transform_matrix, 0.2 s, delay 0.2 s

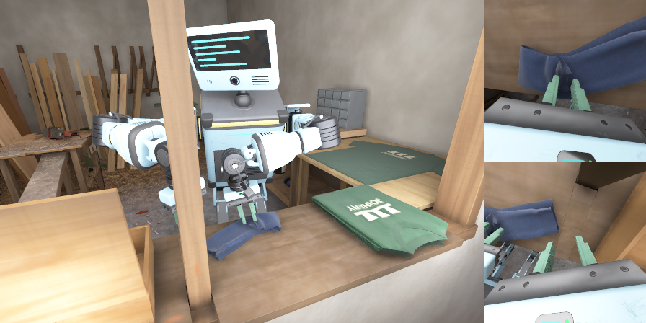R 543 -211 104, -5 7 -100, 67 -74 -9, 41. L 443 -33 35, 1 21 -98, -2 -98 -21, 24. Base. Camera 1113 -136 477, -93 12 -34, 14 99 -3
right matrix: 0.741 0.670 -0.050 0.543 0.671 -0.738 0.070 -0.211 0.010 -0.086 -0.996 0.104; gripper: 0.041
left matrix: 1.000 -0.016 0.005 0.443 -0.016 -0.977 0.214 -0.033 0.002 -0.214 -0.977 0.035; gripper: 0.024
base: 0.000 0.000 0.000

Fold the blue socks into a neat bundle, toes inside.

right matrix: 0.741 0.669 -0.051 0.543 0.671 -0.738 0.070 -0.211 0.009 -0.087 -0.996 0.103
left matrix: 1.000 -0.014 0.011 0.443 -0.016 -0.978 0.207 -0.023 0.008 -0.207 -0.978 0.090; gripper: 0.029
